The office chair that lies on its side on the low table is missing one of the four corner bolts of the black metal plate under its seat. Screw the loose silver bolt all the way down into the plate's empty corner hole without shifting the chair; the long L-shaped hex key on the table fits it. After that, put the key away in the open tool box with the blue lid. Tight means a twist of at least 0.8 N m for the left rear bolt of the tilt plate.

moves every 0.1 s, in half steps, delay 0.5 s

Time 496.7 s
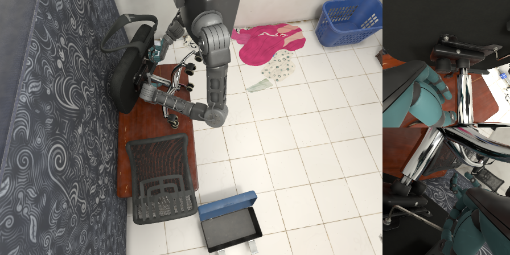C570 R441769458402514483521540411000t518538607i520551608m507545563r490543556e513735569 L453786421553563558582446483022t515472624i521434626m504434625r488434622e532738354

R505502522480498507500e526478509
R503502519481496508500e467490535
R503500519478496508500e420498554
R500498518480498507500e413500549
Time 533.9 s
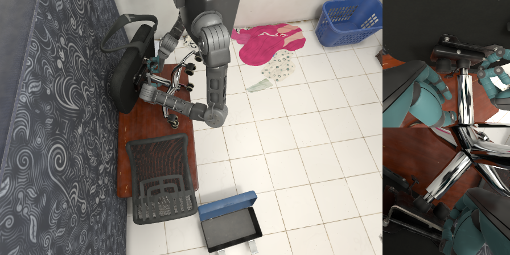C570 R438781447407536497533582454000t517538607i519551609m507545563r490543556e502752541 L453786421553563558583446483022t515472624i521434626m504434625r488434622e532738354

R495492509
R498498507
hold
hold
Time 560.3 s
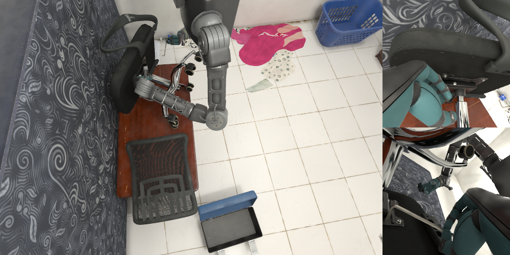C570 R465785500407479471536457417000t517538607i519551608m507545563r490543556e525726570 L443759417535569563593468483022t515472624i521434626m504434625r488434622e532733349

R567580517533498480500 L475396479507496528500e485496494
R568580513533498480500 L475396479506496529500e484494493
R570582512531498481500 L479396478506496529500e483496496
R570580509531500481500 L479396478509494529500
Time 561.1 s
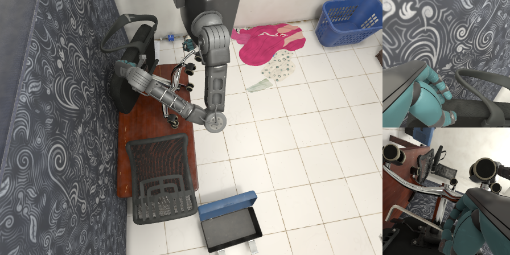C570 R491817511409522466531487406000t517538607i519551608m507545563r490543556e530720573 L430716409504571570599508487022t515472624i521434626m504434625r488434622e528729344

R578574497533498480500 L492396478510494531500
R580572496533496477500 L494396477510494531500
R578568497533496477500 L495396475509494532500
R578564500533498477500 L496396477509494532500
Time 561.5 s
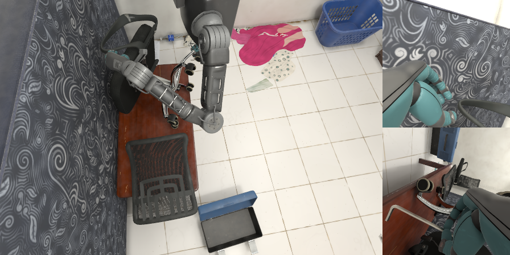C570 R506834512412540472532504405000t517538607i519551608m507545563r490543556e534723566 L426695405487566574596528492022t515472624i521434626m504434625r488434622e523728343

R575560505533500477500 L500396479510494534500
R571554511532500476500 L502396477510492534500
R560542515528500477500 L503396479510492534500e456490503
R544530515521500482500 L505398481510492531500e453486500
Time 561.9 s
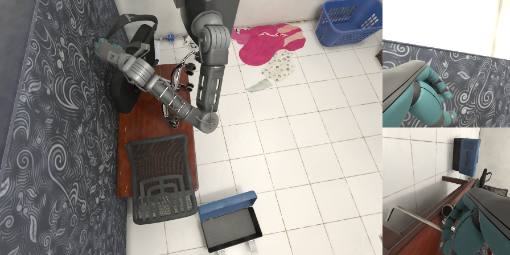C570 R522849512419556482535521409000t517538607i519551608m507545563r490543556e537726557 L424673401470556577587549498022t515472624i521434626m504434625r488434622e517727343

R522516510512500490500 L506412485509492526500e460486499
R508506506 L504432489505492522500
L503462495503496513500
L500486497
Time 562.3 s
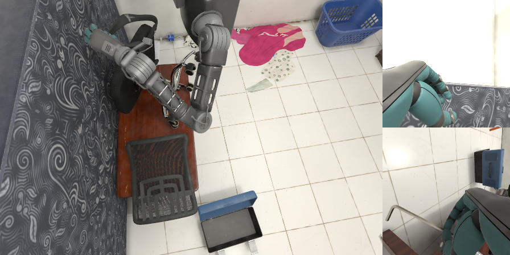C570 R537862514429571496540535415000t517538607i519551608m507545563r490543556e539730547 L424651396455543578573568505022t515472624i521434626m504434625r488434622e510725343

hold
Rt502518486i503486491
hold
B500502499
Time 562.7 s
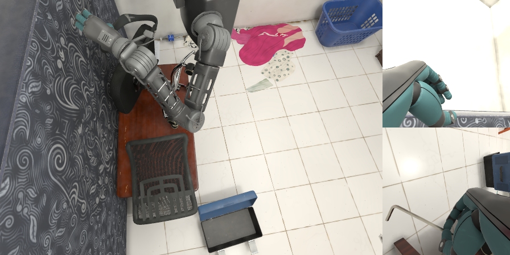C570 R542865516434575501542538418000t517538607i519551608m507545563r490543556e540731544 L425634393444530577560579512022t515471624i521434626m504434625r488434622e502722342

B501505497
B501508495
B502512492
L500500500 B502516490
B503520488
B503523486
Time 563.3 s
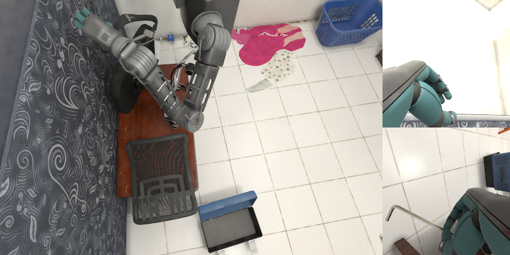C570 R542865516434575501542538418000t517538607i519551608m507545563r490543556e540731543 L425634393444529578559579513022t515472624i521434626m504434625r488434622e501722342

B503527483
B503530481
B504534479
B504537477
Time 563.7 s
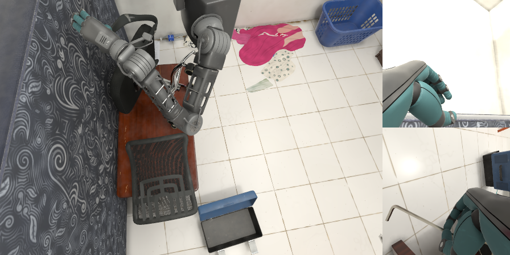C570 R543865511434575502541538417000t517538607i519551608m507545563r490543556e542731539 L424634390446529579560579512022t515472624i521434626m504434625r488434622e499722338

B503541475
B502545474
B502549472
B501552470
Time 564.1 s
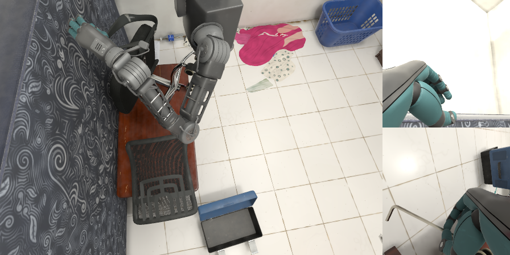C570 R548865499434575505537538415000t517538607i519551608m507545563r490543556e548731527 L423634384449529581560579509022t515472624i521434626m504434625r488434622e496722329

B500555468
B499558467
B497561466
Rt502518485 B495564464
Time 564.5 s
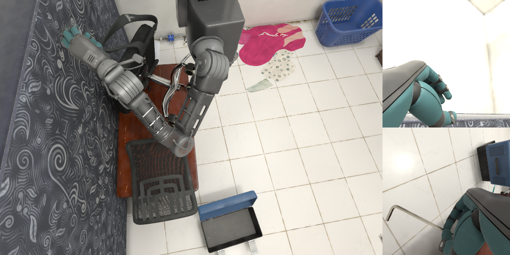C570 R553865481435575510531538413000t517538607i519551608m507545563r490543556e556731508 L421634375455529584561579505022t515472624i521434626m504434625r488434622e490722314

B494567463
B492569462
B489571461
B487573460
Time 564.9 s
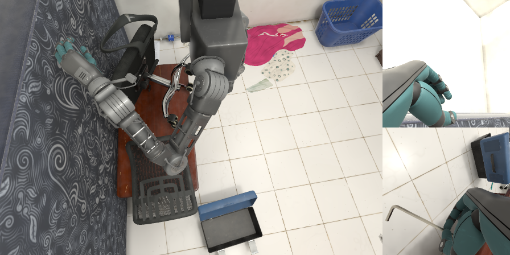C570 R561865456436575516523538411000t517538607i519551608m507545563r490543556e566731483 L419634362463529588561579499022t515472624i521434626m504434625r488434622e483722296

B485575459
B483576458
B480576457
B477576457
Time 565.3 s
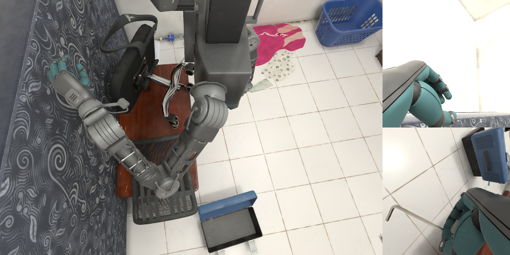C570 R570865425438575522514538409000t517538607i519551608m507545563r490543556e577731452 L419634346472529591560579493022t515472624i521434626m504434625r488434622e475722274

B474576457
B472576457
B470576457
B468575458
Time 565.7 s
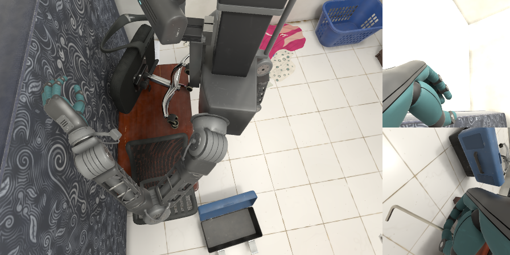C570 R579865389441575529503538408000t517538607i519551608m507545563r490543556e589731415 L420634329483529594559579486022t515472624i521434626m504434625r488434622e468722250

B466573458
B464571458
B462569458
B460566458
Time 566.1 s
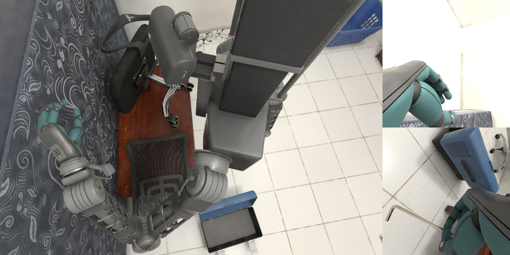C570 R589865351445575536492538408000t517538607i519551608m507545563r490543556e602731376 L424634311495529595557579479022t515472624i521434626m504434625r488434622e461722227

Rt502519484i503487492 B459564459
B459561460
B459559461
B459555462
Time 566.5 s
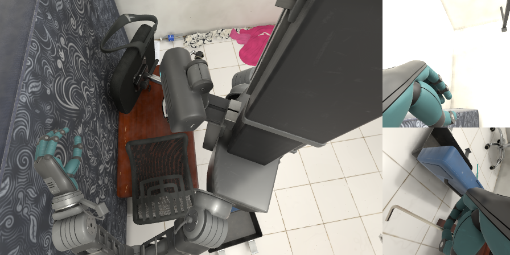C570 R596865312450575543481538410000t517538607i519551608m507545563r490543556e613731335 L428634292506529595554579472022t515472624i521434626m504434625r488434622e455722204

B458552463
B458548465
B459545466
L500500500 B461542467
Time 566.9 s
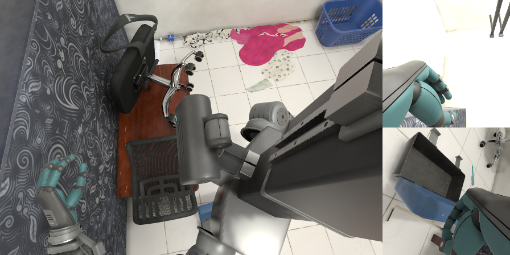C570 R604865275455575548470538413000t517538607i519551608m507545563r490543556e623731296 L434634275517529594550579466022t515472624i521434626m504434625r488434622e451722185

B462539469
B463536471
B465533473
B467529474
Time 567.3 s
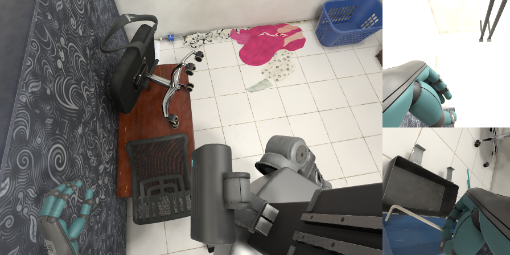C570 R611865239461575553460538417000t517538607i519551608m507545563r490543556e632731253 L442634258528529591546579460022t515472624i521434626m504434625r488434622e448722165

B469526476
B472524478
B474521480
B476518482
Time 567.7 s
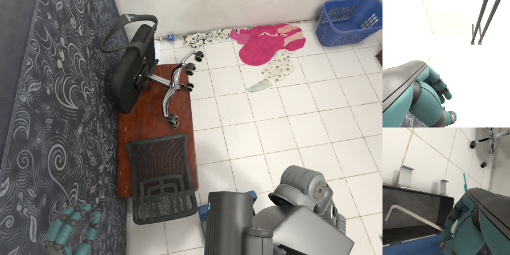C570 R614865215465575556454538420000t517538607i519551608m507545563r490543556e637731232 L447634247535529589543579457022t515472624i521434626m504434625r488434622e446722156

B479515484
B482513486
B485511488
B488509491
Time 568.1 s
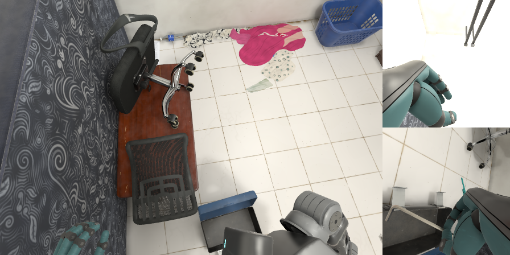C570 R617865195469575558449538423000t517538607i519551608m507545563r490543556e640731210 L453634238541529586540579454022t515472624i521434626m504434625r488434622e445722147

B491506493
B494504496
hold
hold
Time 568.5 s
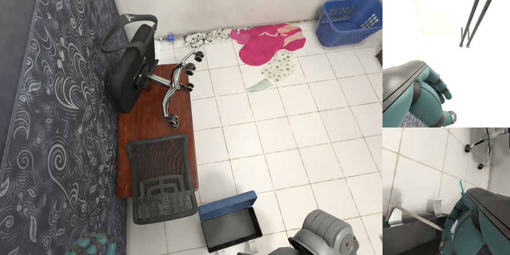C570 R619865181472575560445538426000t517538607i519551608m507545563r490543556e643731195 L457634232545529584538579452022t515472624i521434626m504434625r488434622e445722142

hold
hold
hold
hold
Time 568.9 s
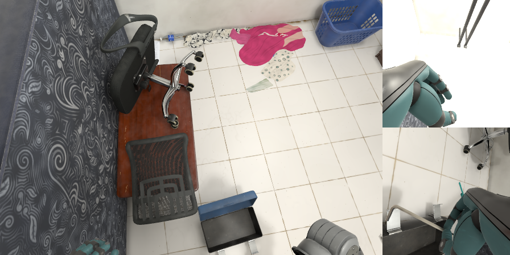C570 R620865175473575560443538427000t517538607i519551608m507545563r490543556e644731188 L459634230547529583537579451022t515472624i521434626m504434625r488434622e445722139

hold
hold
R495518512500496494500t501519483i502487493
R486540527501494489500
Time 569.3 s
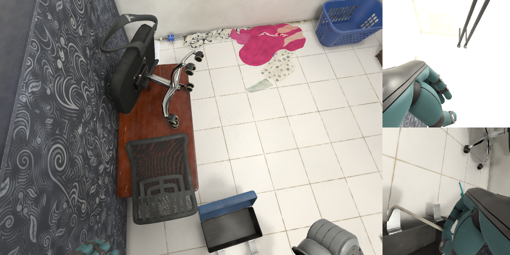C570 R619865175473575560443538427000t517538607i519551608m507545563r490543556e644731188 L459634230547529583537579452022t515472624i521434626m504434625r488434622e445722139

R475560545501490483500
R470570554501488476500
R466572562501488473500
R465568564500488472500
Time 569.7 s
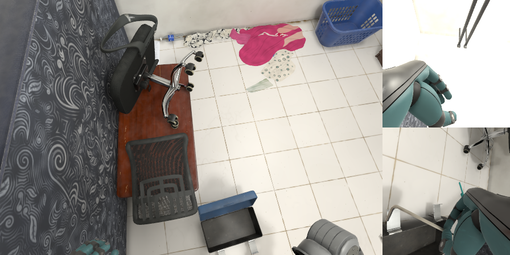C570 R620865175473575560444538427000t517539607i519551608m507545563r490543556e644731188 L459634230547529583537579451022t515472624i521434626m504434625r488434622e445722139

R457564564498488473500
R453560568497486471500
R447552571496486470500
R443544572494486468500
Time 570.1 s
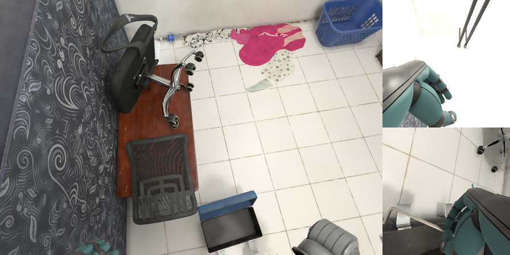C570 R615877185479578559455546424000t515539606i520552609m507545563r490543556e637738193 L459634230547529583537579451022t515472624i521434626m504434625r488434622e445722139

R436534570493486470500
R430524569490486469500
R427512569490486469500e418520574
R426502567490486469500e403512574
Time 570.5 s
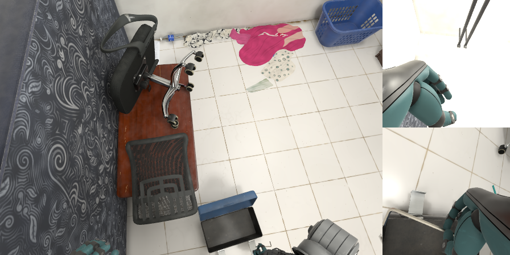C570 R607890198489581557472553420000t515539606i520552609m507545563r490543556e624747201 L459634230547529583537579451022t515472624i521434626m504434625r488434622e445722139

R438494560491486474500e408502559
R448488544490490479500e424496537
R474490519493494488500e459496519
R491496502e484498506
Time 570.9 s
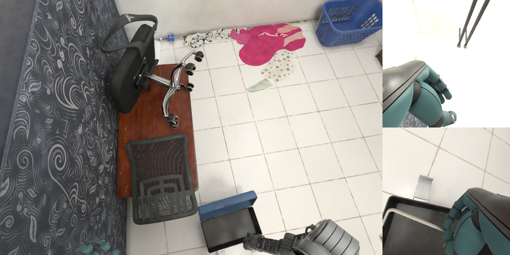C570 R594897212501585552492552415000t514539606i520552609m507545563r490543556e608754213 L459634230547529583537579451022t515472624i521434626m504434625r488434622e445722139

Re498500501
R502500499t506518484
hold
hold
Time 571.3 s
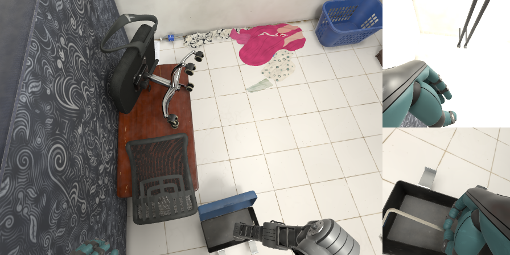C570 R583895224512587548508548412000t514539606i520552609m507545563r490543556e591755225 L459633230547529583537579452022t515472624i521434626m504434625r488434622e445722139

hold
R500504500e490502501 L500504500
R500512500e492512499 L500514500e500514500
R499524498e497524500 L500524500e500524500
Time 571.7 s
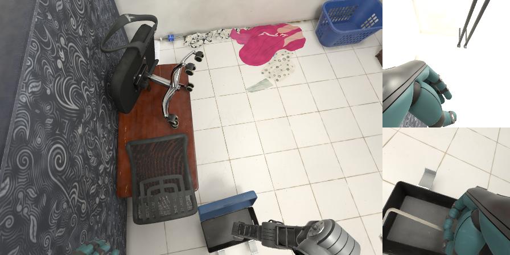C570 R582895224512587547508547412000t515539606i520552609m507545563r490543556e589755226 L459634230547529583537579451022t515472624i521434626m504434625r488434622e445722139

R500534497e502534499 L500532500e498532501
R502542499e486538502 L500540500e500540500
R500550500e484542503 L500548500e503548497
R497558500e491546502 L500556500e507556496
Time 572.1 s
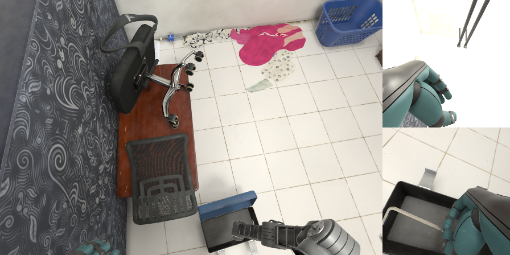C570 R583896224512587547508547412000t515539606i520552609m507545563r490543556e589755226 L459634230547529583537579451022t515472624i521434626m504434625r488434622e445722139

R498558501e500548500 L500554500e506554498
R501558502e502548499 L500552500e503550500
R500558500e552554490 L500550500e502550499
R497556500e500546500 L500548500e502548499
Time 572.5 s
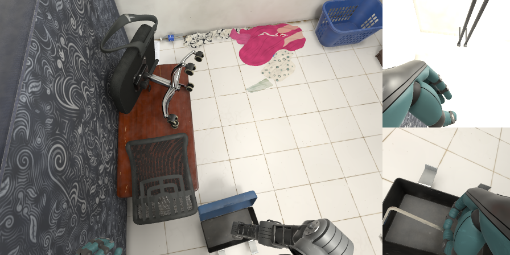C570 R583903224512587547508547412000t515539606i520552609m507545563r490543556e588761226 L459642230547529583537579451022t515472624i521434626m504434625r488434622e445728139

R500556497e481544503 L502548499e500546500
R493556501e480544504 L500546500e500546500
R494556500e500548500 L498546501e500548500
R502558499e528552493 L500550500e503550500
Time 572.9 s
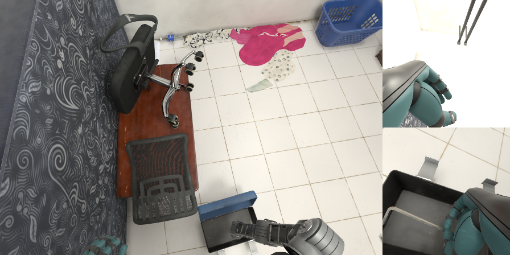C570 R583913224511587547508547412000t515539606i520552609m507545563r490543556e587771226 L459653230547529583537579452022t515472624i521434626m504434625r488434622e446739139

R502558499e528552493 L502552499e503550500
R502558499e532552494 L502550499e502550499
R497558500e480544504 L500548500e500546500
R496556501e475544505 L498546501e498546501
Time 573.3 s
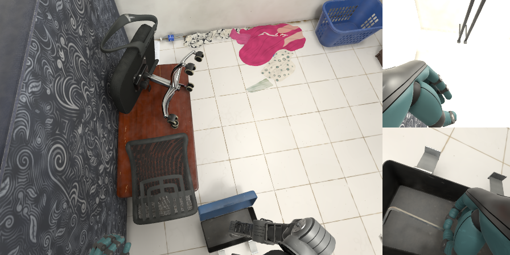C570 R582923224511587548508547412000t515539606i520552609m507545563r490543556e587781226 L459662230547529583537579452022t515472624i521434626m504434625r488434622e446749138

R493556501e484544503 L498548501e500548500
R497558500e542552491 L498548501e500548500
R502556499e500546500 L502550499e500548500
R504558499e486544502 L503550500e500548500
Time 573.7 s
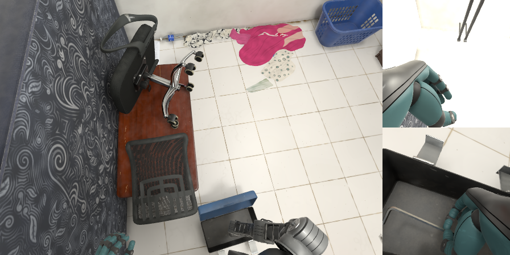C570 R583933223510587547507547412000t515539606i520552609m507545563r490543556e590791225 L459673229547529583537579452022t515472624i521434626m504434625r488434622e446759138

R493556501e483544504 L500546500e500548500
R493556501t506519484e500546500 L496546501e500548500
R497554500e499546498 L500544500e498546501
R504546499e499546498 L503540500e495542504
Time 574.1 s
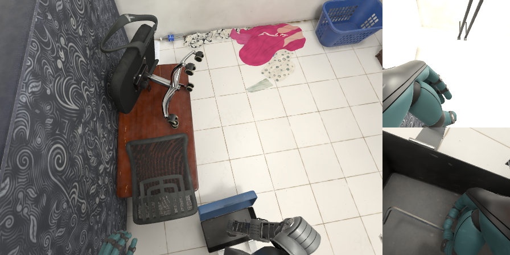C570 R582943224510587547507547412000t515539606i520552609m507545563r490543556e589801226 L458683230547529583537579452022t515472624i521434626m504434625r488434622e446769138

R502536499e515542496 L502530499e494532505
R497522500e516528497 L499520498e497520503
R498510501e509512498 Le500510500
Rt504518488i503485487e497502503
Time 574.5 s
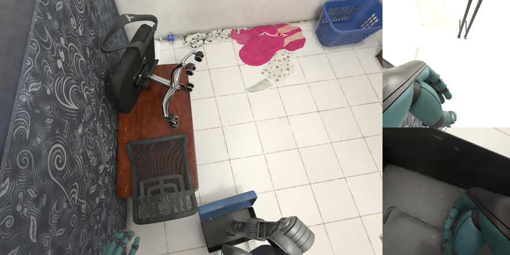C570 R582953224511587547508547412000t516539606i520552609m507545563r490543556e587811226 L458692230547529583537579452022t515472624i521434626m504434625r488434622e446779139

hold
hold
hold
R495500507t503517491i503489491
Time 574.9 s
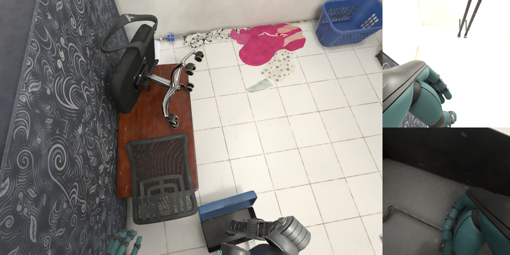C570 R583959223512588546509546411000t517537606i520549608m507545563r490543556e589819225 L459698230547529583537579452022t515472624i521434626m504434625r488434622e445786139

R497496505t501508497i501496497 L498500501
R497494505t500499500i500501500
R498492501t501497500i500502500e530502501
R498492501503500500500t500494500i499504500e527500504
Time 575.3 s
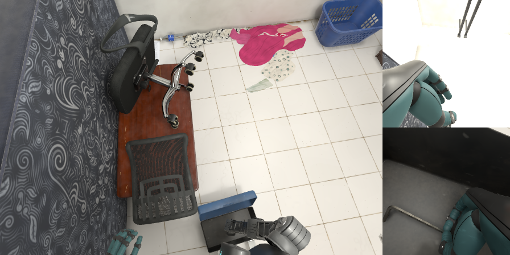C570 R583959223513588546509545411000t517536606i520548607m507545563r490543556e589819225 L459698230547529583537579452022t515472624i521434626m504434625r488434622e445786139

R501492502t500487500i498518500m500499504r500498504
R503492500t500491500i498516500m500500506r500497506
R503492497t501498500i499511500m500500505r500498507
R500492497m500500506r500499506
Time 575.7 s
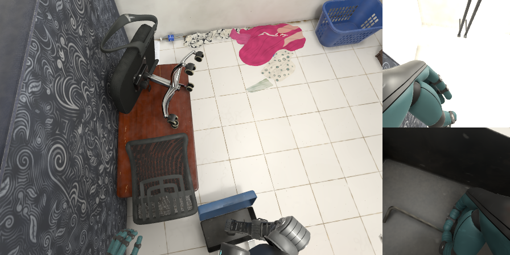C570 R583958224512587547508546412000t516535606i520550608m507545563r490543556e596820224 L459698230547529583537579451022t515472624i521434626m504434625r488434622e445786139

R497490500m500499505r500500504
R500486500m500499505r500500503
R501480502
R503468500
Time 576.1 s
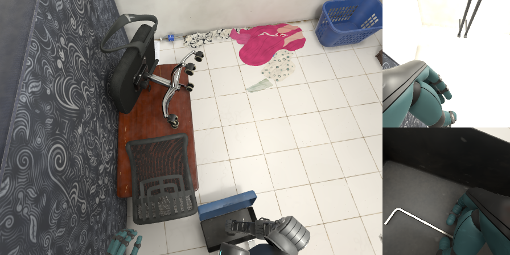C570 R583957224512587548509547412015t517524606i518565607m507545567r490541560e601820225 L459698230547529583537579451022t515472624i521434626m504434625r488434622e445786139

R503462500
R502472499
hold
hold
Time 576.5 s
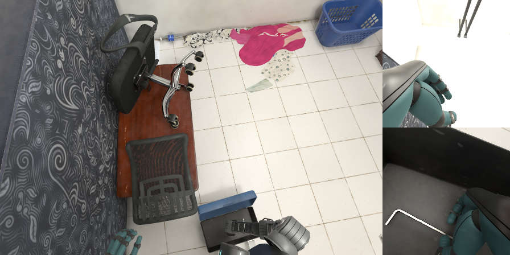C570 R582954224512587548508547412012t517527606i518566608m507544573r490540565e606820224 L459698230547529583537579451022t515472624i521434626m504434625r488434622e445786139

hold
R498500501
hold
R501498502 L500498500
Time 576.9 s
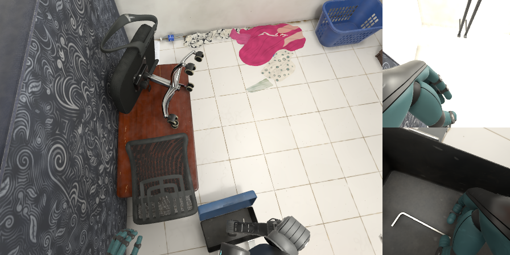C570 R583948223512587548509547412012t518528606i518566608m507544574r490541566e616819224 L459698230547529583537579451022t515472624i521434626m504434625r488434622e445786139

R500492500e499492498 L500492500e499492498
R499482498e497482500 L500482500e500482497
R499472498e497470500 L500472500e502472499
R500464500e497462500 L500464500e502464499
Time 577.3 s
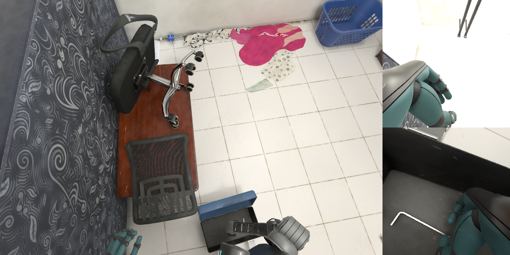C570 R582948223512587548508547412012t518528606i518566608m507544574r490541566e617819224 L459698230547529583537579451022t515472624i521434626m504434625r488434622e445786139

R501456502e500456500 L500456500e500456500
R500448500e507452499 L500448500e496448501
R500444500e513452500 L500444500e493446504
R502450499e508454501 L499448498e497450503
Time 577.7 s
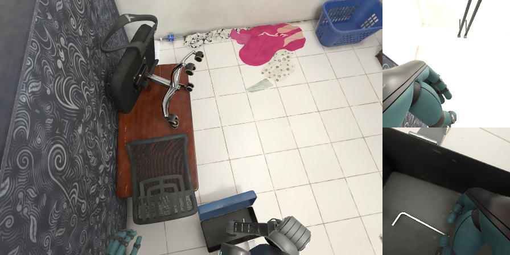C570 R582946223512587548508547412012t518528606i518566608m507544574r490541566e617817224 L459695230547529583537579451022t515472624i521434626m504434625r488434622e445784139

R501456502e501456502 L499454498e500456500
R500458503e498456501 L500458500e500458500
R498454501e500456500 L500456500e500456500
R500456500e497456500 L500458500e502456499
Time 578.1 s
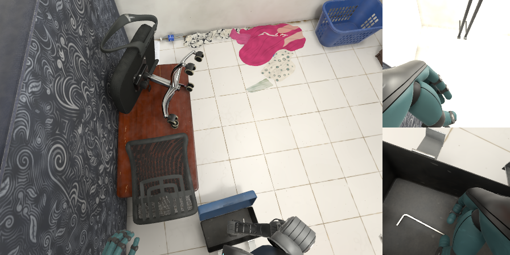C570 R582936223512587548508547412012t518528606i518566608m507544574r490541566e617808224 L459686230547529583537579451022t515472624i521434626m504434625r488434622e445776139

R500456500e497456500 L500456500e502456499
R500456500e500456500 L500454500e500454500
R500456500e500456500 L500454500e500456500
R500456500e500456500 L498456501e500456500
